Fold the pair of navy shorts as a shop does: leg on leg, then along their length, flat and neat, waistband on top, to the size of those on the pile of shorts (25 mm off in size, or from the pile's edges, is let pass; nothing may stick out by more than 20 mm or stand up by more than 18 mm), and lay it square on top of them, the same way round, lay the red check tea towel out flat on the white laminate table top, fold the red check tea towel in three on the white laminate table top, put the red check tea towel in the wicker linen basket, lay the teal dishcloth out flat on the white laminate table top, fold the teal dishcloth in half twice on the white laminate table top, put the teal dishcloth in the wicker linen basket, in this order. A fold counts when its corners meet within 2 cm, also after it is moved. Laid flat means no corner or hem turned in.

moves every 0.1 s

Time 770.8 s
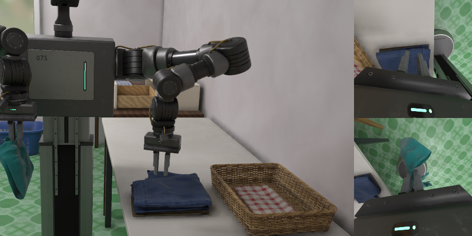C514 R394598528500600500402500483006e341508508 L499623554500600500401500517021e550527571

B514500500
B507500500
B502500502
B500500507
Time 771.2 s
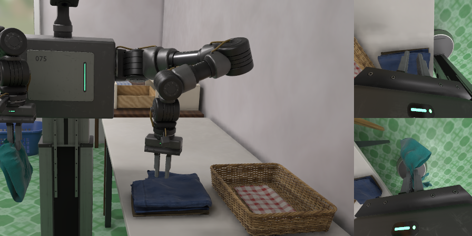C514 R395598524500600500402500482006e342508504 L500623550500600500401500517021e551527567

B499500514
B500500522
L501500500 B500500529
R501500500 L501500501 B500500535
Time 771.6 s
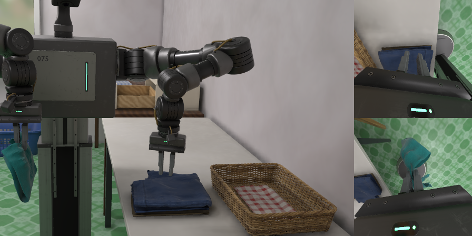C514 R401598524500600500403500477006e348508501 L503623556500600500401500511021e554527576

R501500500 B500500542
B500500547
B500500552
B500500557
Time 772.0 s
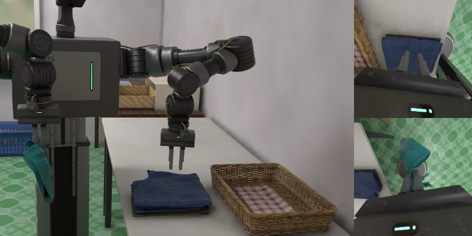C514 R414598524500600500407500463006e366508494 L511623571500600500400500497021e559527598

B500500563
L500500501 B500500568
R501499501 B500500571
B500500575
